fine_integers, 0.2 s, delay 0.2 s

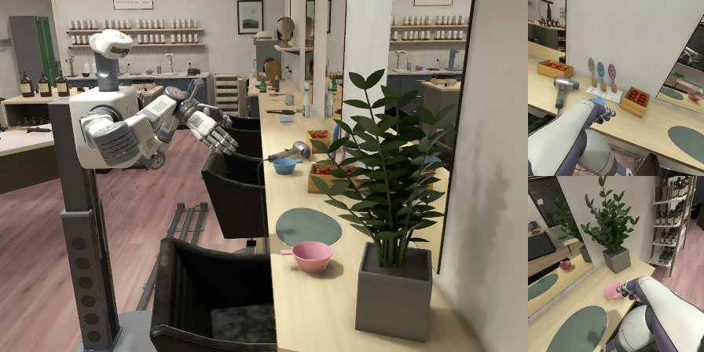R 499 -265 354, 67 30 -68, 37 -93 -4, 96, tips 15 -12 123, 21 106 124, 4 106 125, -13 107 122, -28 104 102. L 421 328 280, 42 -67 -62, -86 -51 -2, 96, tips 15 12 123, 21 -106 124, 4 -106 125, -13 -107 122, -28 -104 102. Base. Camera 592 -1679 710, 2 95 -32, 100 -2 -1
49945,-26518,35356,-26763,-4914,-11520,9600,1492,-1200,12307,2113,10562,12425,393,10631,12533,-1256,10666,12164,-2812,10435,10223,42093,32770,28031,21718,-12492,10735,9600,1502,1195,12310,2112,-10563,12425,399,-10616,12531,-1257,-10692,12153,-2816,-10435,10223,0,0,0

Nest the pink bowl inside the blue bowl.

49945,-26518,35356,-26763,-4914,-11520,9600,1492,-1200,12307,2113,10562,12425,393,10631,12533,-1256,10666,12164,-2812,10435,10223,42093,32770,28031,21718,-12492,10735,9600,1502,1195,12310,2112,-10563,12425,399,-10616,12531,-1257,-10692,12153,-2816,-10435,10223,-2,-801,-195
